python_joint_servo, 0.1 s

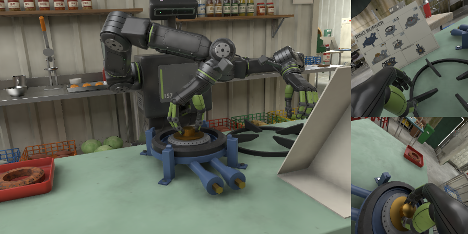R joints 122 7 -119 81 -65 109 -17, 463 -102 92, 1 1 -100, -22 -98 -1, 25, tips 14 24 124, 24 64 125, 6 65 125, -10 41 57, -22 41 51. L joints 83 84 -71 132 -112 61 -122, 429 274 75, 15 -21 -97, -99 0 -15, 32, tips 15 -23 124, 21 -71 125, 4 -70 125, -12 -71 121, -27 -73 110. Torso joints 260. Base. Camera 1195 -368 325, -92 29 -25, 31 95 -5
right.servo_j([2.121, 0.127, -2.074, 1.416, -1.127, 1.904, -0.295])
right.gripper.move(0.025)
right.move_thumb(0.014, 0.024, 0.124)
right.move_index(0.024, 0.064, 0.125)
right.move_middle(0.006, 0.065, 0.125)
right.move_ring(-0.010, 0.041, 0.057)
right.move_little(-0.022, 0.041, 0.051)
left.servo_j([1.445, 1.468, -1.247, 2.312, -1.951, 1.065, -2.138])
left.gripper.move(0.032)
left.move_thumb(0.015, -0.023, 0.124)
left.move_index(0.021, -0.071, 0.125)
left.move_middle(0.004, -0.070, 0.125)
left.move_ring(-0.012, -0.071, 0.121)
left.move_little(-0.027, -0.073, 0.110)
torso.move(0.260)
base.move(0.000, 0.000, 0.000)

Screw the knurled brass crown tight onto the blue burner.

right.servo_j([2.059, 0.096, -2.114, 1.199, -0.895, 1.991, 0.054])
right.gripper.move(0.011)
right.move_thumb(0.018, 0.044, 0.119)
right.move_index(0.022, 0.055, 0.122)
right.move_middle(0.006, 0.057, 0.122)
right.move_little(-0.021, 0.041, 0.051)
left.servo_j([1.444, 1.468, -1.247, 2.313, -1.952, 1.064, -2.137])
left.move_middle(0.003, -0.071, 0.125)
left.move_ring(-0.012, -0.072, 0.121)
